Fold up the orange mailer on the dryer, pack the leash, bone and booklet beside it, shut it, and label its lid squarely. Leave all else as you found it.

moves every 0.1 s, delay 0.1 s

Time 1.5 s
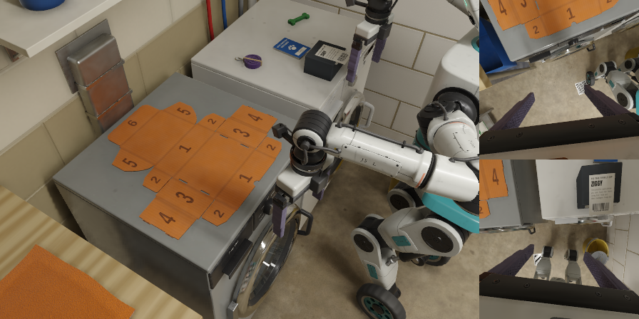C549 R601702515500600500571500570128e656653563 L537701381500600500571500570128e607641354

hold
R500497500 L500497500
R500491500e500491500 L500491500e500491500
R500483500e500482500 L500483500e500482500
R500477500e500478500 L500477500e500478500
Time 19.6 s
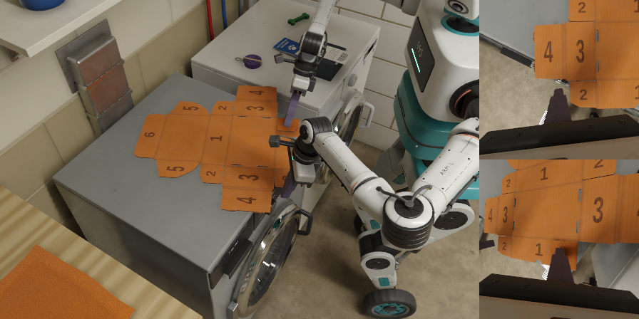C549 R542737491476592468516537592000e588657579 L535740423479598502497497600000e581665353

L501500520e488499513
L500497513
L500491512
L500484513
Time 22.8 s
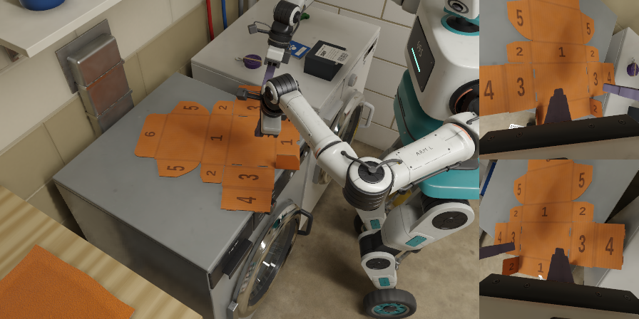C549 R517719506475594476518529594000e586649576 L512721464483591537504463593000e565665377

R460514543513503501500 L450517511
R461517541513503502500 L451517510501500503500
R463524539512503502500 L454519510502500504500
R468531534510503501500 L468524507
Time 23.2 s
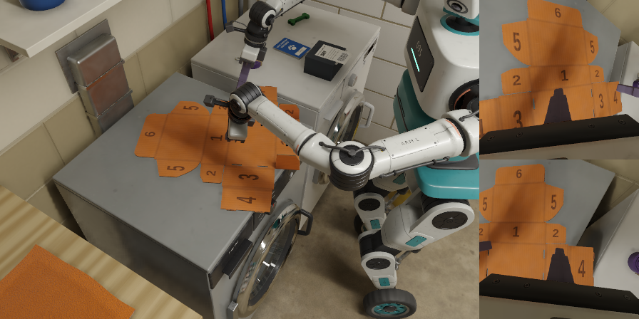C549 R500727524474596495522511597000e580651568 L491729469480590540506461592000e561669392

R475534526508502501500 L484528504
R486529513505501502500 L493527501
R495521501 L498522500
R498511490 L500512500
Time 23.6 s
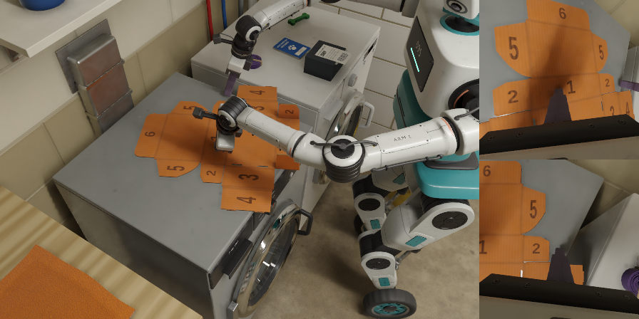C549 R493739531473596503524504597000e577658562 L487738470479589540507460592000e561673398

R498504483
R498502484
R498500491 L500510500
R498493493
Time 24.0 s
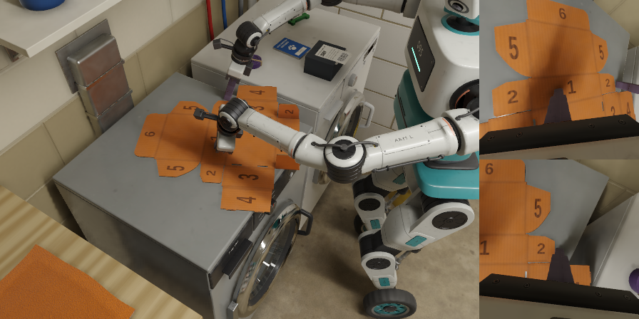C549 R493739527472596504524503597000e575658559 L487739470478589540507460592000e561673398

R498486492
R498481490 L500510500500500500500
R498480488e499487497
R498481484
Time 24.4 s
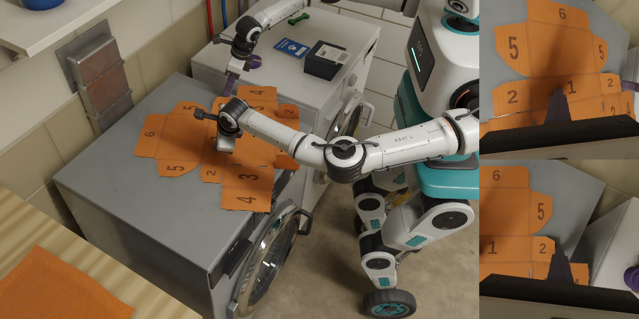C549 R493732525472596504524503597000e575654559 L487739470478589540507460591000e561673397

R498483482498499500500
R497487478494498500500
R497493475490497500500
R496502465485495501500
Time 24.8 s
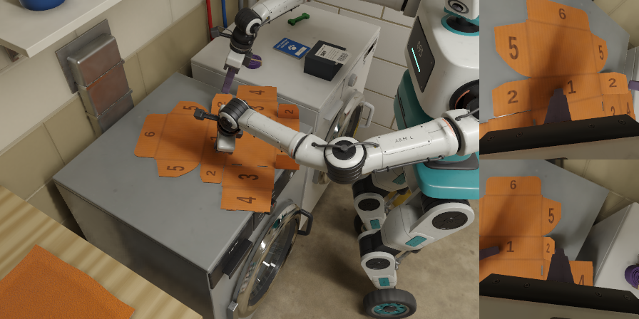C549 R492724518472596497522510597000e575651558 L487739470478589541507460591000e561674397

R495512456481494502500
R494520456483495502500
R495525461487496501500
R496528472492498500500
